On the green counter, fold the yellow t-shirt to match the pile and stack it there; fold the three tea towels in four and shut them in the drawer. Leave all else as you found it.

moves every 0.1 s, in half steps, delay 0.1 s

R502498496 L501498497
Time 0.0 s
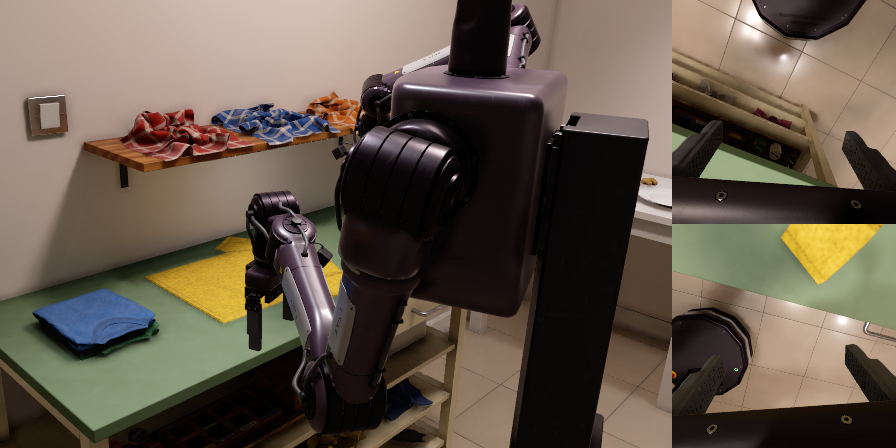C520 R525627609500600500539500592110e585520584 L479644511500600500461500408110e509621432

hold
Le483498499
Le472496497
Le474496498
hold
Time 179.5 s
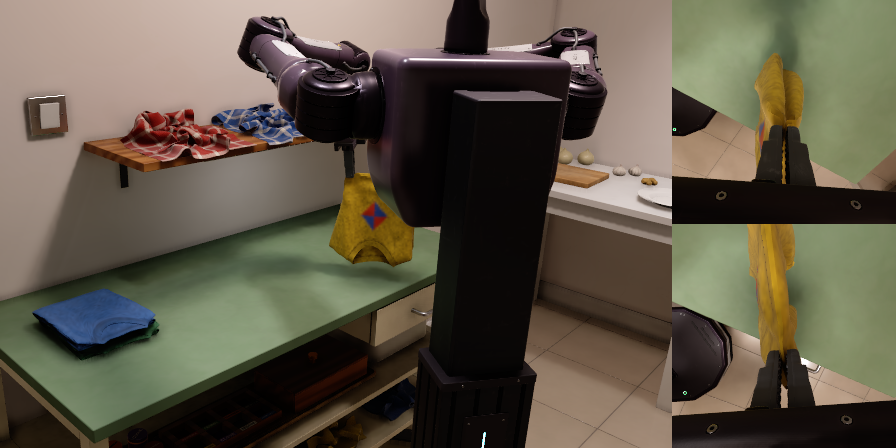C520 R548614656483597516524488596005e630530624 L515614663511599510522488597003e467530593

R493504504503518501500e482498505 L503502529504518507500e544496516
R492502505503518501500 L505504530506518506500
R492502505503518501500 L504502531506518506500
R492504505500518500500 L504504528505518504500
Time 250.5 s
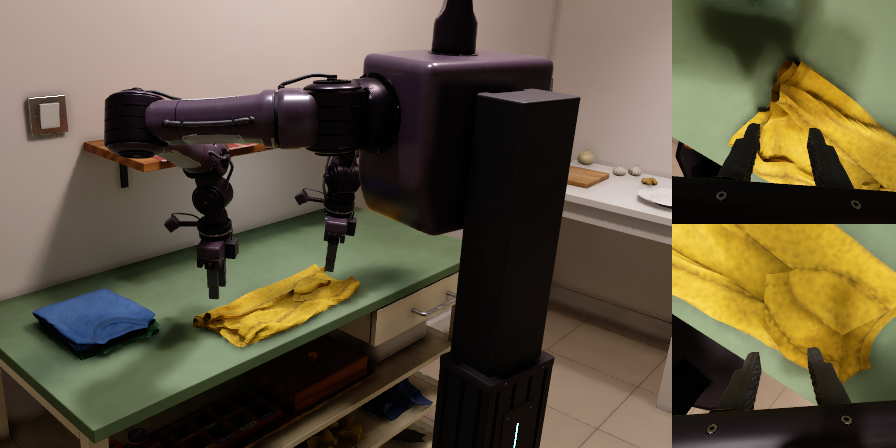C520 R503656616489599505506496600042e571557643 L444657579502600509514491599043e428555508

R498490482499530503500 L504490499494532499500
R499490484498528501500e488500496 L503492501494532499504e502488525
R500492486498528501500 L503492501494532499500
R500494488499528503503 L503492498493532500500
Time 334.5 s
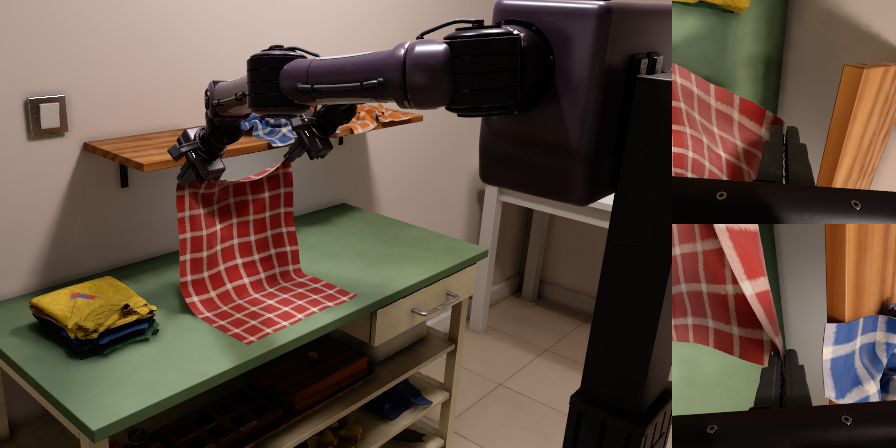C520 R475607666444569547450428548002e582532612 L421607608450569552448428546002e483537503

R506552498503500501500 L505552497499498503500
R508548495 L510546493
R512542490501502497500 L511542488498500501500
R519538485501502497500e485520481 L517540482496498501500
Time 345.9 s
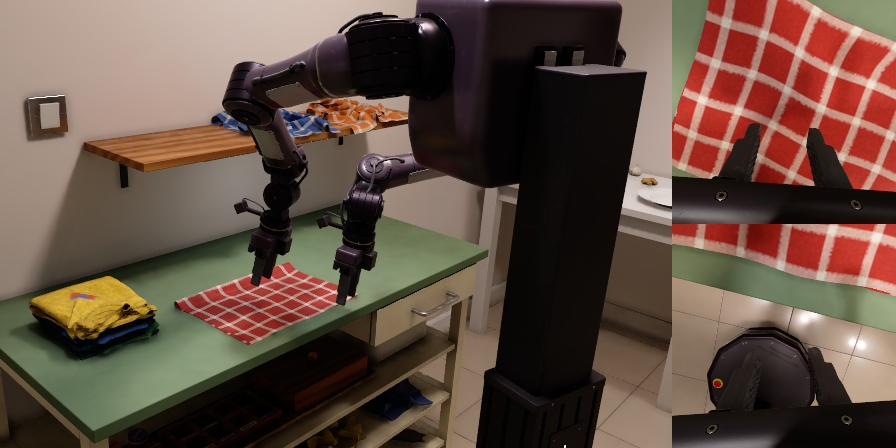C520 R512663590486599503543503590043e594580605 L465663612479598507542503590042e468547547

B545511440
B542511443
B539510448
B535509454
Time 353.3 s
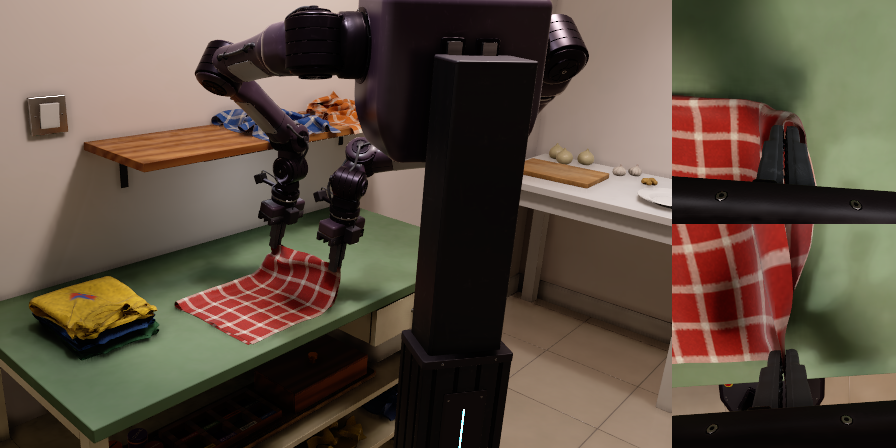C520 R506659619489599509568501573003e589583617 L468659654483597515568501574002e446543598

hold
hold
hold
R503500498
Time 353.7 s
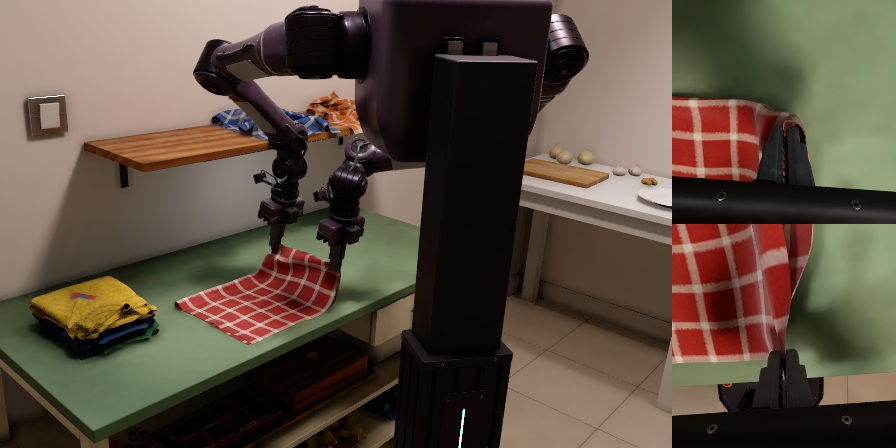C520 R506659619489599509568500573003e589583617 L468659654483597515568500574002e445543598

hold
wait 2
B498503500
B492511500
B484522500
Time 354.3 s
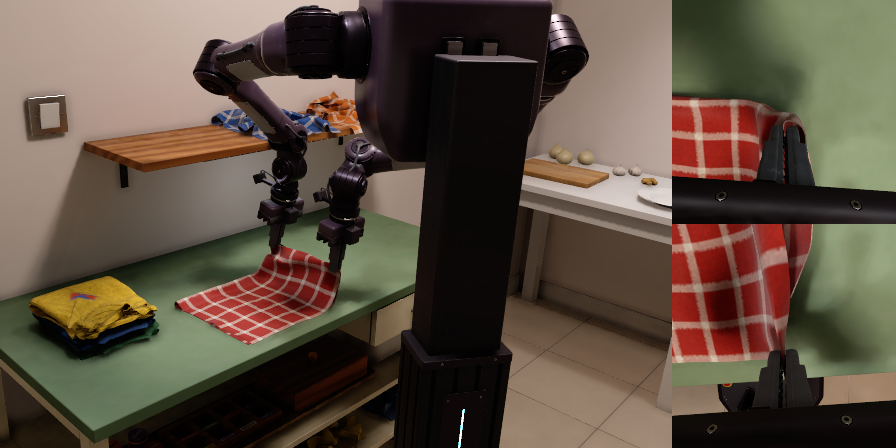C520 R506659618489599509568501574003e589583617 L468659654483597515568501574002e445543597

R497498492 B477533500
L493496490 B471541500
B468547500
R499500498501500497500 B466549500
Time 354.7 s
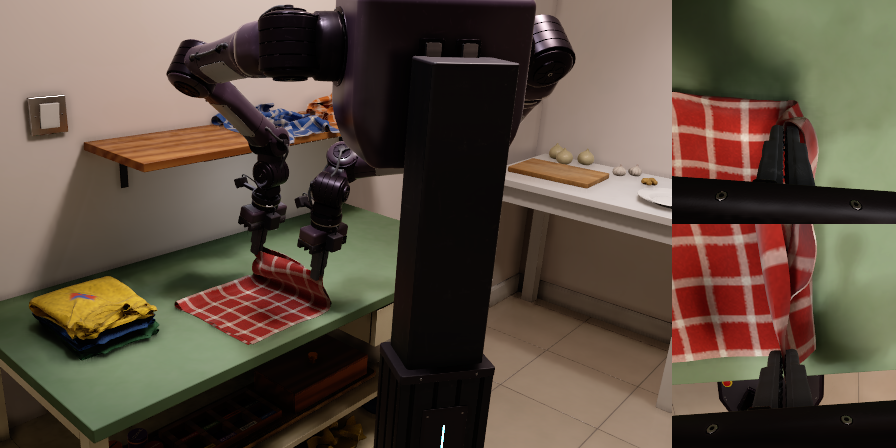C520 R494659604489599509568501574003e579583604 L455659639483597515568500574002e434542585

R502500503 B467547500
B470542500
B476536500
B482527499
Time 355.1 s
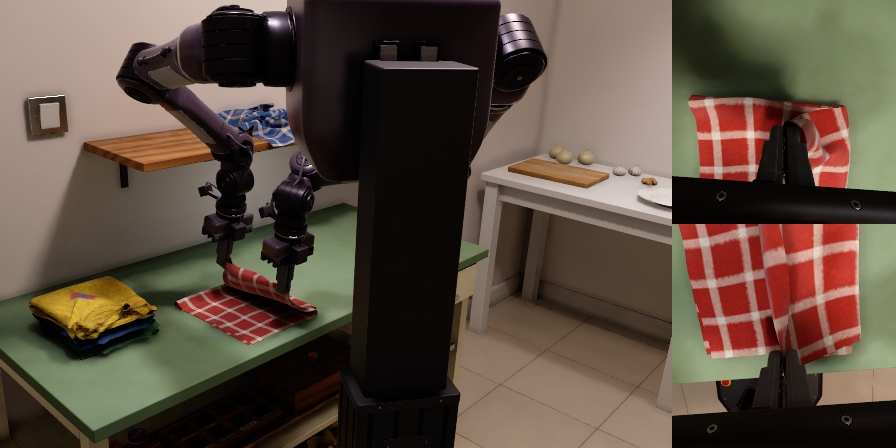C520 R477659585491599509568499574003e561583585 L439659620483597515568500574002e418543566

B490515500
hold
hold
hold
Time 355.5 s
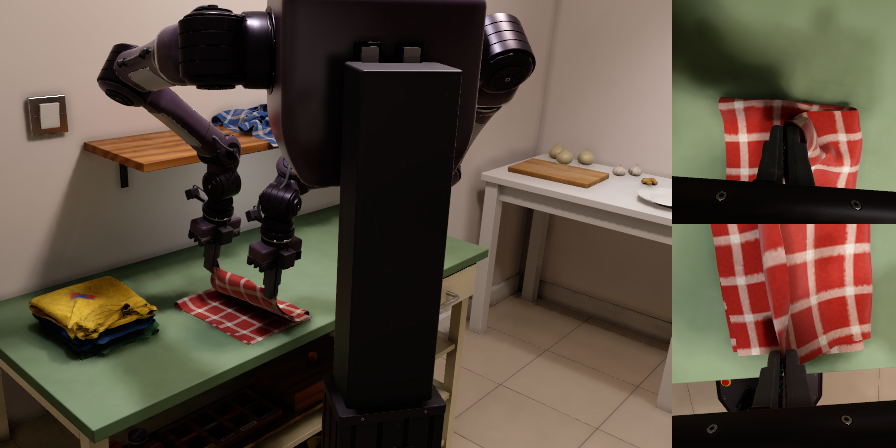C520 R472659580490599509568500574003e555583578 L434659615483597515568500574002e412543560

hold
hold
hold
hold
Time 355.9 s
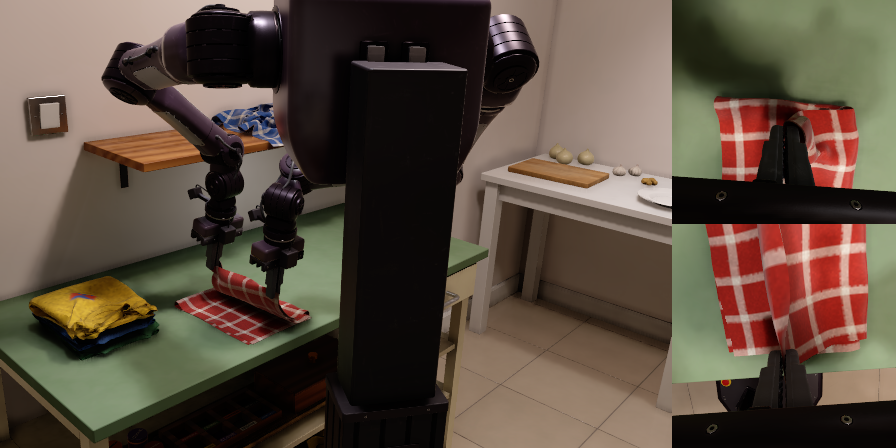C520 R473659581490599509568500574003e555583579 L435659616483597515568500574002e412543560

hold
hold
hold
hold
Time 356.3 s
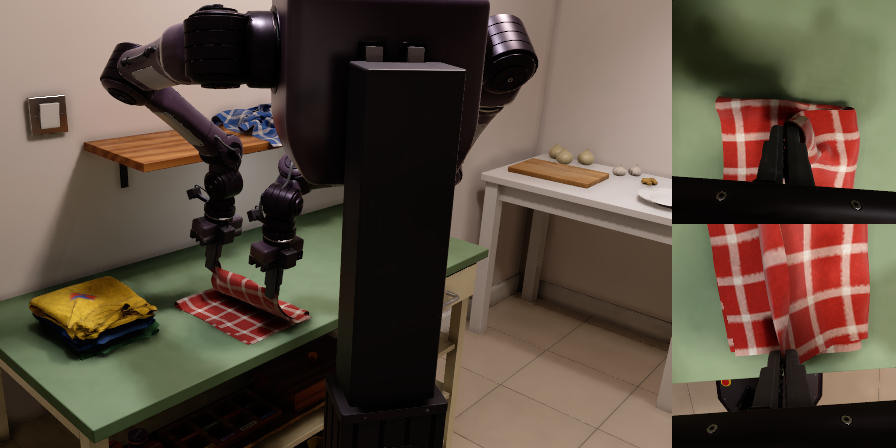C520 R473659581490599509568500574003e555583578 L435659616483597515568500574002e412543560

hold
R499500496502500499500 L498500494503500498500
R498504494503500498500 L495502492507500496500
R495508492503500498500 L490506485506502494500
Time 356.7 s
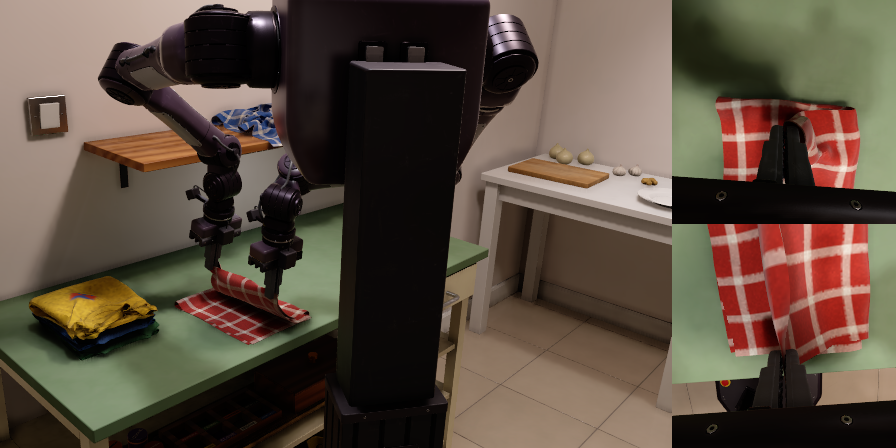C520 R472660580491599510568499574003e555583578 L434659615484597516568498574002e411543559

R492510488505500497500 L485510481506502494500
R491514487505502497500 L483514478506502494500
R490514485503502498500 L480514477507502496500
R491514487503500498500 L483514478507500496500
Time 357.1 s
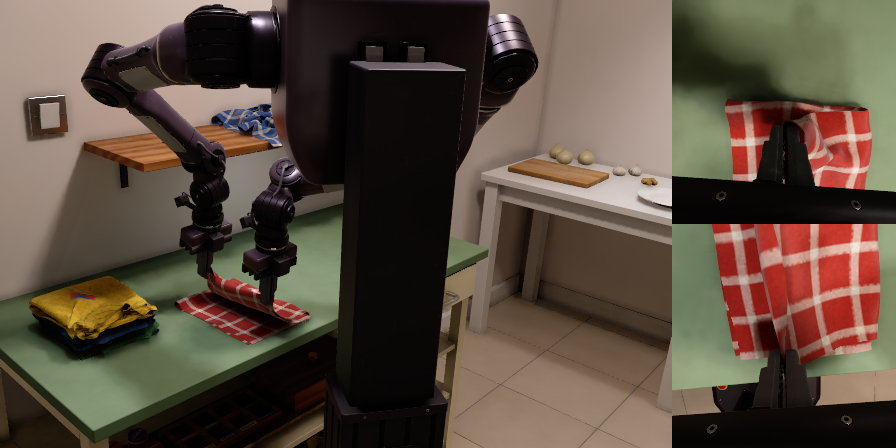C520 R470663578493599513568495573003e551583577 L430662611489597521568492573002e406543554

R492516488503500498500 L486514483506500494500
R493516490503500498500 L488514486506502494500
R495518492503500498500 L490516488507502496500
R493520490503500498500 L488518486507500496500
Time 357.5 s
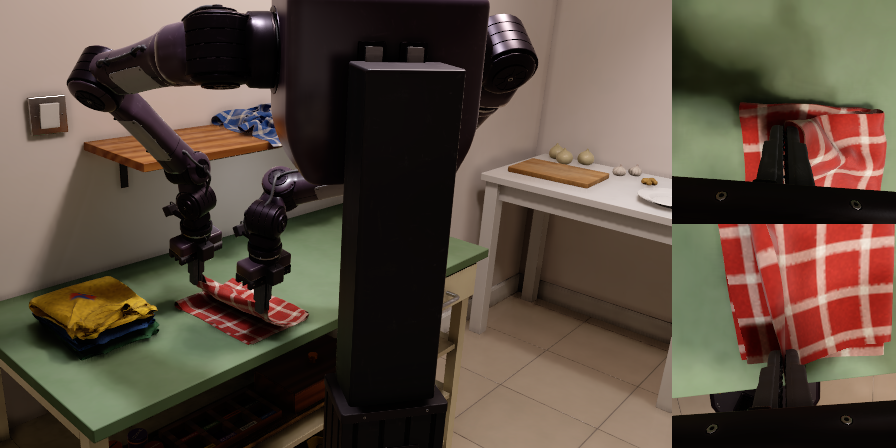C520 R468666576495599515568492573003e547583575 L427666608493597525569487572002e402544548

R493522490503500498500 L490520488505500497500
R495522489 L491520489505502497500
R497522492503500498500 L492520488505502497500
R497520492 L493518490505500497500e495518482
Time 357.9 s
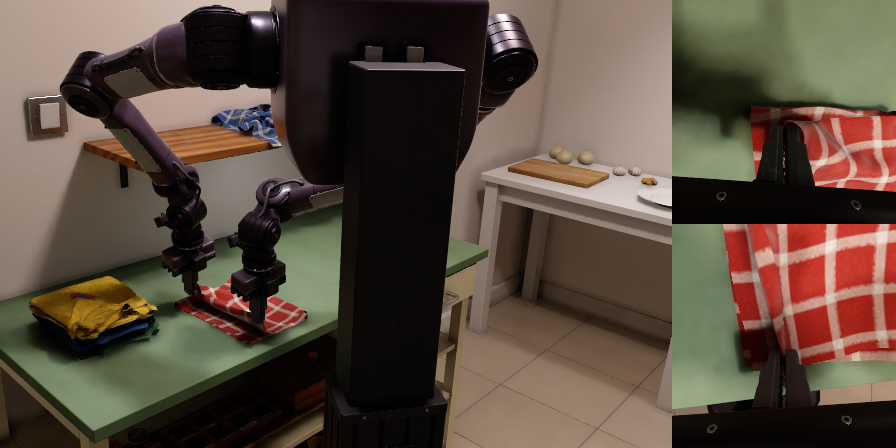C520 R466672574497598517568490573003e544583572 L424671606496596529569482570002e400546545

R498516494503500498500 L493514493507500496500e494520480
R499512496503500498500 L496510493507500496500e496514486
R501506497 L499506496505500497500e499510491
R502502499502500499500 Le501504497
